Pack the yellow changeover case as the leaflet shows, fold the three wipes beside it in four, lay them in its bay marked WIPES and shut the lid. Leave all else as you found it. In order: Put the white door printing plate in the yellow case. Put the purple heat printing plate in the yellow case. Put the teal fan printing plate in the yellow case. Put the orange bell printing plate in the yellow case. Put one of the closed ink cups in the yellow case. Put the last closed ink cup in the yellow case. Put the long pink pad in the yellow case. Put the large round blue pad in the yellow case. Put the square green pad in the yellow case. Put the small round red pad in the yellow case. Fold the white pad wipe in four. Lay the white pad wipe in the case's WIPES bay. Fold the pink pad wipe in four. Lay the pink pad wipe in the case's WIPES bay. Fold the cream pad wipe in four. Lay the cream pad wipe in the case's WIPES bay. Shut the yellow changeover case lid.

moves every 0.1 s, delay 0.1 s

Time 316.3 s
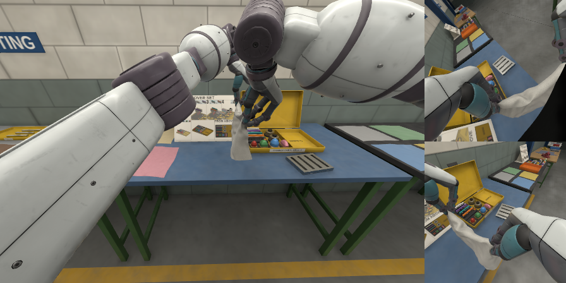C528 R531541364469589534593521530000t518552653i530564655m506561653e625517304 L531541417483598500402483500000t520448653i534439655m507439655e475514323

hold
hold
hold
hold
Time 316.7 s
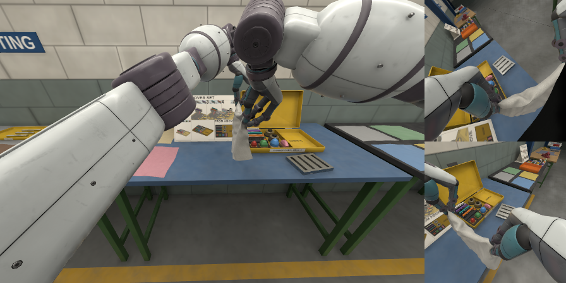C528 R531541364469589534593521530000t518552653i530564655m506561653e625517304 L531541417483598500402483500000t520448653i534439655m507439655e475514323

hold
hold
hold
hold
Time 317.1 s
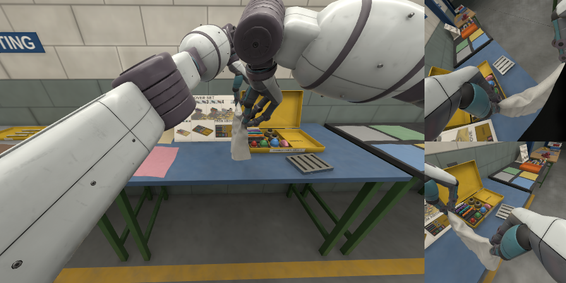C528 R531541364469589534593521530000t518552653i530564655m506561653e625517304 L531541417483598500402483500000t520448653i534439655m507439655e475514323

hold
hold
hold
hold
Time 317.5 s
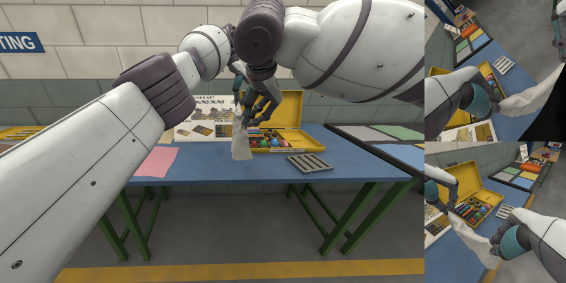C528 R531541364469589534593521530000t518552653i530564655m506561653e625517304 L531541417483598500402483500000t520448653i534439655m507439655e475514323

hold
R500499501e501495498 L498499500500499499500
R500499502501498500500e503491495 L495498500499497499500
R500497503501495500500e507491492 L489498500499495499500
